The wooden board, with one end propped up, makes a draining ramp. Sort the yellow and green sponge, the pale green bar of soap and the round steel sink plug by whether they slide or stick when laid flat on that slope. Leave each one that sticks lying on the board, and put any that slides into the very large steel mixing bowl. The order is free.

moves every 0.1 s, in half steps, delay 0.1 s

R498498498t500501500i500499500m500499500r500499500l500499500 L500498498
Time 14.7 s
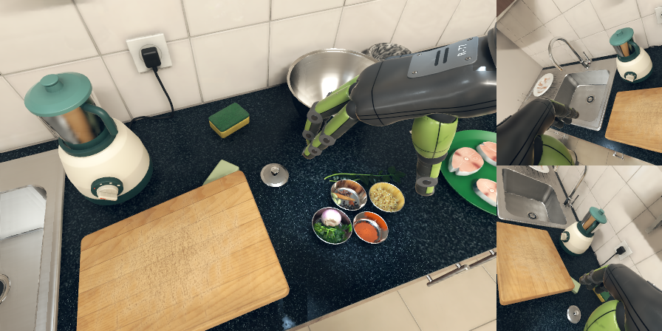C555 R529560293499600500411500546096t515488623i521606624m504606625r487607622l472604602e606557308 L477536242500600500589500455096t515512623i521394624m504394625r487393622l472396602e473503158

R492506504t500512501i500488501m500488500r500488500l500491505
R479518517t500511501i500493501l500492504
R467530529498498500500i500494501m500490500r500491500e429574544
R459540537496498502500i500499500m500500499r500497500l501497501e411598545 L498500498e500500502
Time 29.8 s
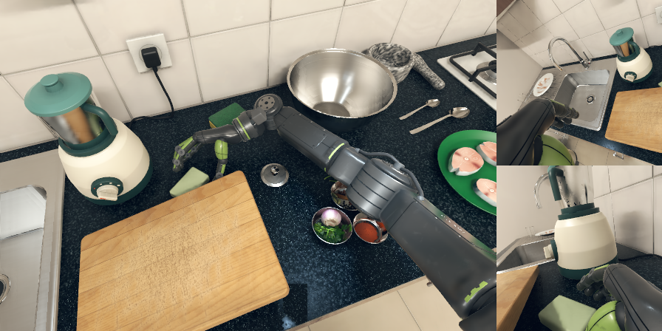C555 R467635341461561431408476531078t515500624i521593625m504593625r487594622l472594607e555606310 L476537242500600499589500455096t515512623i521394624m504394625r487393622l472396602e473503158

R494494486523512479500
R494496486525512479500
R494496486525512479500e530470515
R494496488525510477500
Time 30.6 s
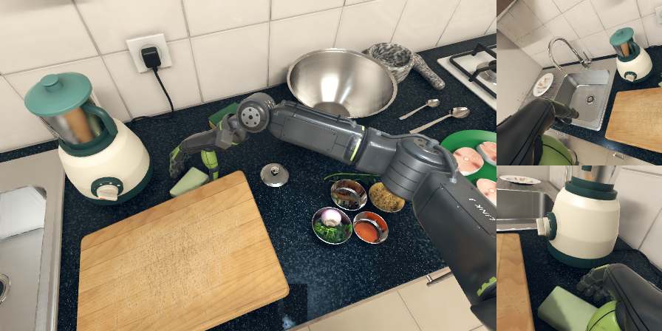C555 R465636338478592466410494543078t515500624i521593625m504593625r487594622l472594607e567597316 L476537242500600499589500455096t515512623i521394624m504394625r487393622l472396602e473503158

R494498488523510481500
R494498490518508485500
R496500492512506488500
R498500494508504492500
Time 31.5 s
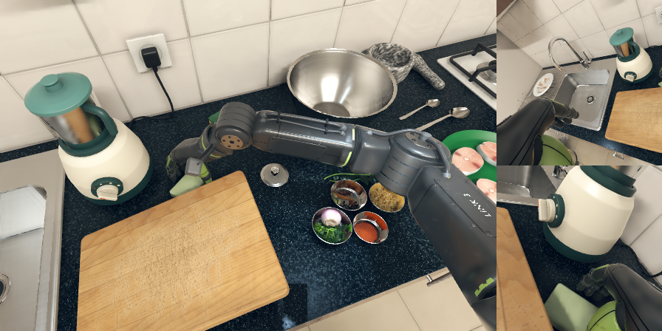C555 R464637337491598483413501549078t515500624i521593625m504593625r487594622l472594607e563595316 L477537242500600499589500455096t515512623i521394624m504394625r487393622l472396602e473503158

Rt500514500i500488500m500488500r500489500l500489502
Rt500514500i500488500m500488500r500489500l500489501
Rt500512500i500488500m500488500r500488500l500489500
Rt501501500i500499500m500501500r500495500l500497500
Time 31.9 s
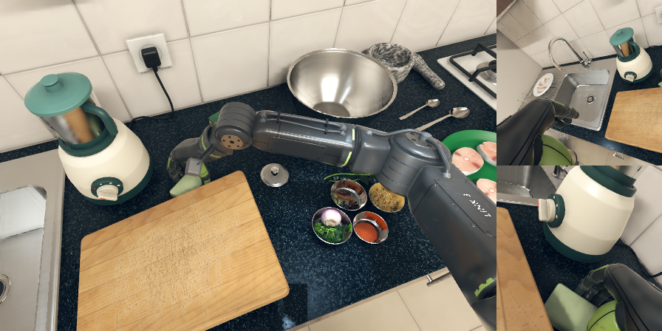C555 R464637337491598483413501549053t515514624i521581625m504581625r487582622l472582609e563595316 L476537242500600499589500455096t515512623i521394624m504394625r487393622l472396602e473503158

Rt501507500i500497500m500500499r500496500l500498500
Rt501514498i500495499m500499499
Rt501517498i500492499m500496499
Rt501517498i500489499m500495500r501496499l500498500
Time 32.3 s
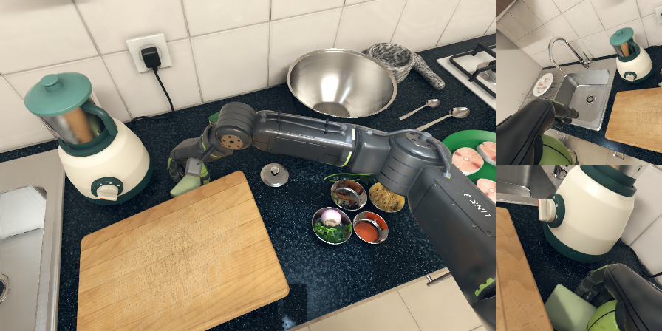C555 R464637337491598483413501549047t515517624i521580625m504579625r487578622l472578609e563595316 L476537242500600499589500455096t515512623i521394624m504394625r487393622l472396602e473503158

Rm500494500l500497500
Rt500516497
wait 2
R502474500
R504448506
R504418512
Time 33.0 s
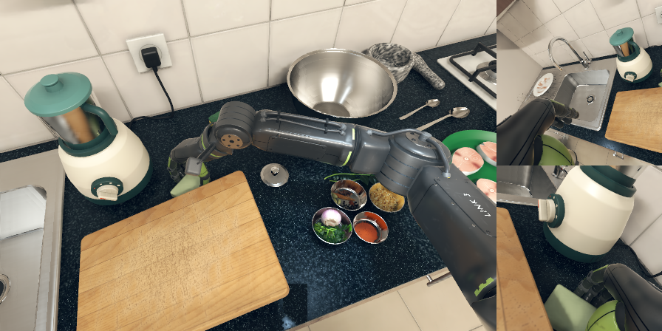C555 R464634337491598483413501549047t515517624i521579626m504578625r488577622l472576609e563594317 L476537242500600499589500455096t515512623i521394624m504394625r487393622l472396602e473503158

R506400510500496500500
R510390496500484494500
R515398476498474490500
R522420445496468488500 L500498496
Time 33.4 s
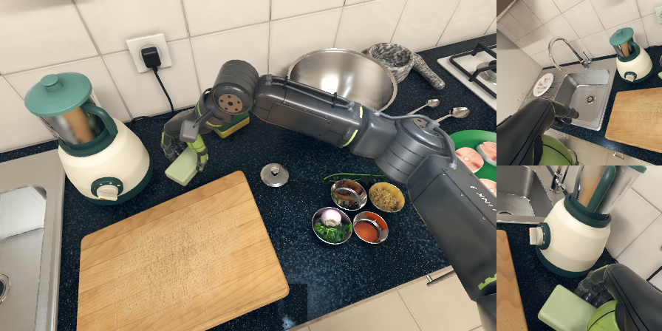C555 R466616339494598483411502545047t515517624i521579626m504578625r488577622l472576609e561588318 L477537242500600499589500455096t515512623i521394624m504394625r487393622l472396602e473503158

R528448417496464486500
R531472401498462486500
R531488397496464486500
R531498393496464486500e500500500
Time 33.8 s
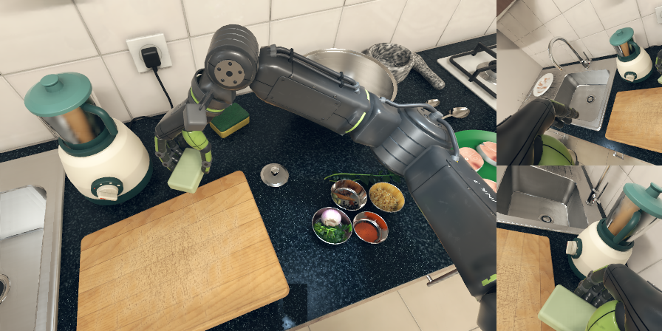C555 R471604323508598481403512521047t515517624i521579626m504578625r488577622l472576609e560584319 L476537242500600499589500455096t515512623i521394624m504394625r487393622l472396602e473503158

R529506395496466486500e498500500
R523520411496474490500
R516532430496482494500
R509540458
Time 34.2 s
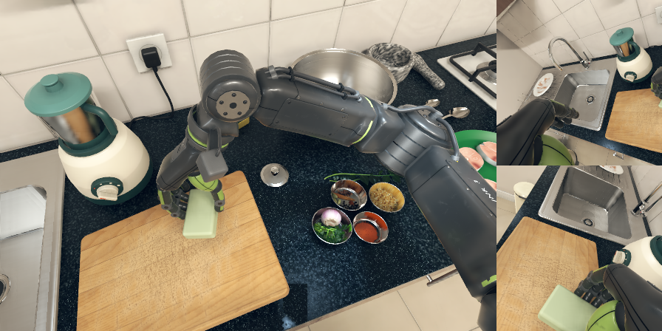C555 R478607301522596483402521495047t515517624i521579626m504578625r488577622l472576609e560586319 L476537242500600499589500455096t515512623i521394624m504394625r487393622l472396602e473503158

R502536484
R500522496
R500504498500500500500
hold
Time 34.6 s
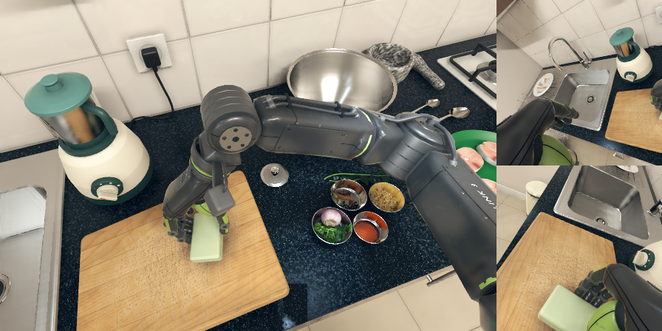C555 R479614297523596482403522493047t515517624i521579626m504578625r488577622l472576609e561588318 L476537242500600499589500455096t515512623i521394624m504394625r487393622l472396602e473503158

R500496496
hold
Rt500517497r500498500
hold
hold
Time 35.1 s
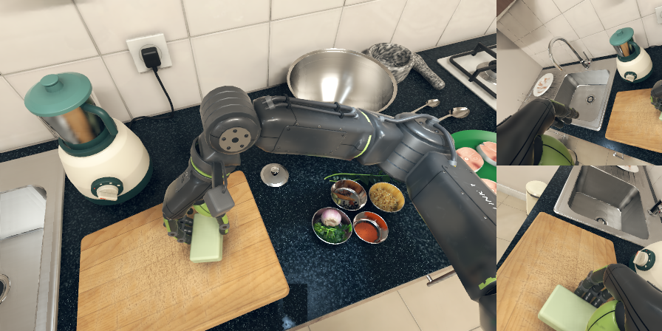C555 R479614297523596483403522493047t515517624i521579626m504578625r488577622l472576609e561588318 L476537242500600499589500455096t515512623i521394624m504394625r487393622l472396602e473503158

R502498496
hold
R500498498
hold
R498498498t500509499i500495499m500498499r500499500
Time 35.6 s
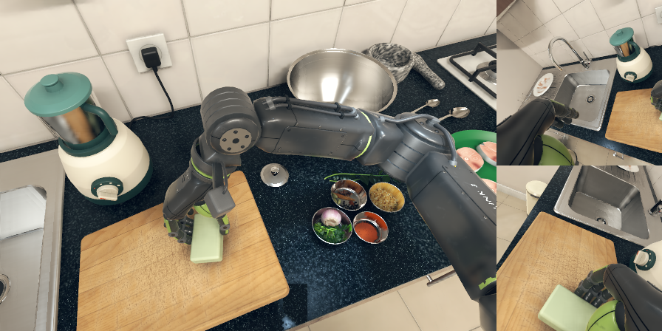C555 R479614297523596483403522493047t515517624i521579626m504578625r488577622l472576609e561588318 L476537242500600499589500455096t515512623i521394624m504394625r487393622l472396602e473503158

R492500496t501500500i500499500m500499500r500499500
R484504496t500498500i500502500m500502500r500502500l500502500
R478508495t500496500i500504500m500504500r500505500l500505500
R474508495t500489500i500511500m500511500r500512500l500512500
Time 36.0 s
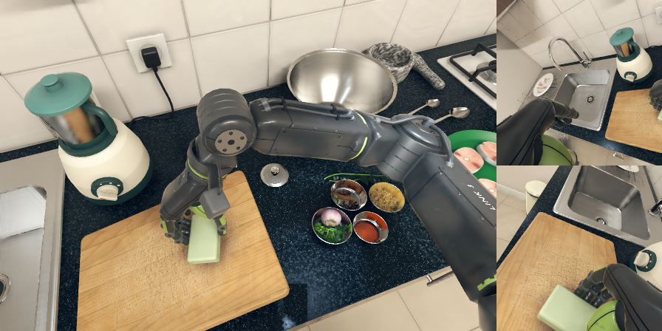C555 R477615297523596482403522493050t515515625i521580626m504579625r487578622l472576609e559588318 L476537242500600499589500455096t515512623i521394624m504394625r487393622l472396602e473503158

R474506495t500477499i500521499m500521500r500517500l500521496
R472506497500500502500t500476498i500521499m500522500r500520500l500522493
R472504497m500516499l500514494
R474504495i500505499r500509499l500507496
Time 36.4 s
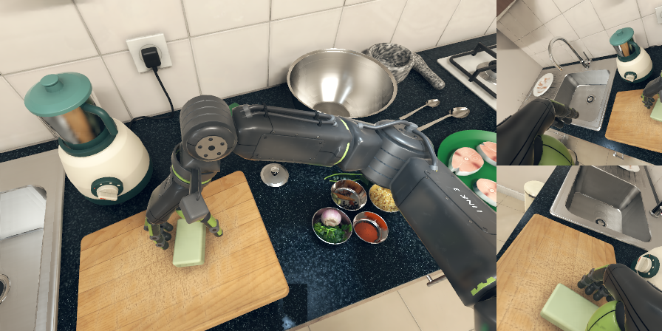C555 R471617297523596482403522493091t515494624i521601625m504599626r487596622l472598606e554590317 L476537242500600499589500455096t515512623i521394624m504394625r487393622l472396602e473503158

R476502495500500500500t500498500m500502500r500506499
R482502495
R490500496r500502500
R496500498
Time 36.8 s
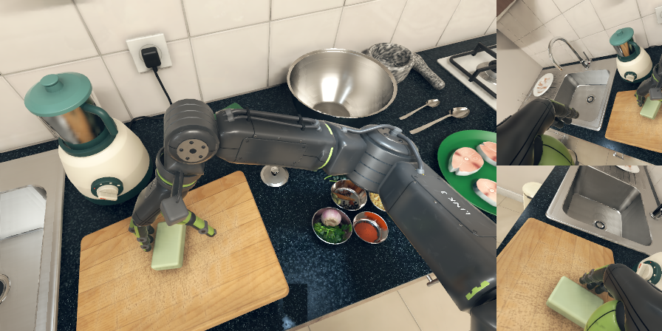C555 R466618296523596482403522493096t515487623i521606624m504606625r487607621l472602603e549591316 L476537242500600499589500455096t515512623i521394624m504394625r487393622l472396602e474503158

R498498498
hold
hold
R490502494500496500500
R480508491500494500500
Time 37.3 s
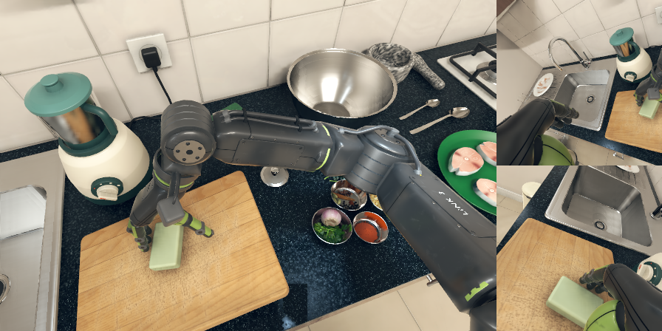C555 R465618297523596482403522493096t515487623i521606624m504606625r487607621l472602603e548591315 L476537242500600499589500455096t515512623i521394624m504394625r487393622l472396602e474503158

R476510491500492500500
R480508493500494500500
R490504496500496500500
hold
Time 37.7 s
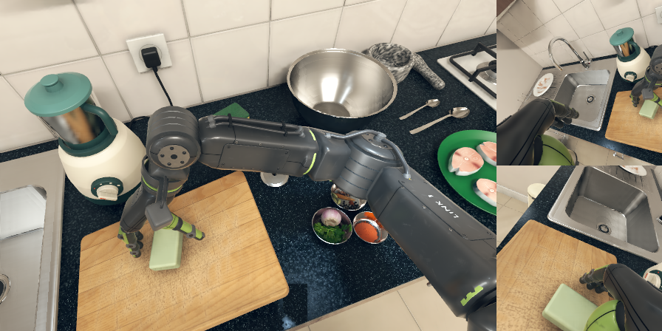C555 R460621295524595483403522488096t515487623i521606624m504606625r487607621l472602603e543592314 L476537242500600499589500455096t515512623i521394624m504394625r487393622l472396602e474503158

hold
hold
Rt500507502i500492502m500494500r500494500l500494503
Rt500513501i500484501m500488500r500488500l500489505
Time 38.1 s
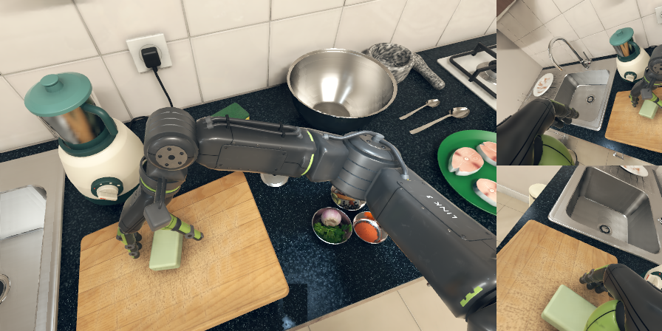C555 R460621295524596483403522487096t515487623i521606624m504606625r487607621l472602603e543592314 L477537242500600499589500455096t515512623i521394624m504394625r487393622l472396602e474503158

Rt500513501m500488500r500488500l500489505
Rt500511500i500490500m500488500r500488500l500488502
Rt500510500i500489500m500488500r500488500l500488501
Rt500511500i500488500m500488500r500488500l500490500
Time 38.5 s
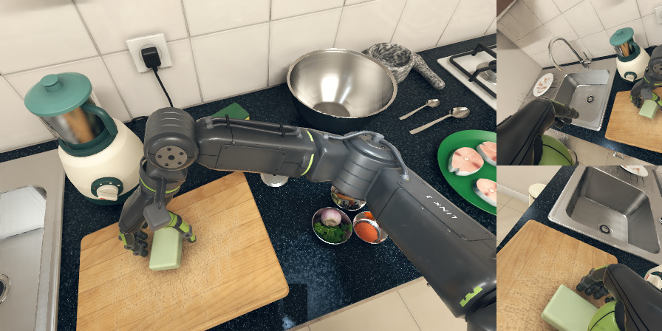C555 R460621295524596483403522487075t515502625i521590625m504593625r487593622l473588610e543592314 L476537242500600499589500455096t515512623i521394624m504394625r487393622l472396602e474503158

Rt500510500i500489500m500488500r500488500l500497500
Rt500510500i500501500m500489500r500489500l500497500
Rt500509500i500503500m500495500r500495500l500497500
Rt500499500i500497500m501500500r500494500l500495500
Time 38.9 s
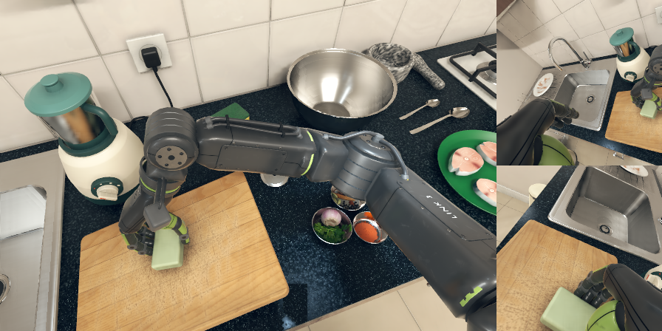C555 R460621295524596483403522487050t515514625i521580626m504577626r487576622l473578610e543592314 L476537242500600499589500455096t515512623i521394624m504394625r487393622l472396602e474503158

Rt500505499i500492499m500498499r500499500
Rt500511498i499489499m500496499r500498500
Rt500517498i499491499m500496499r500498499
hold
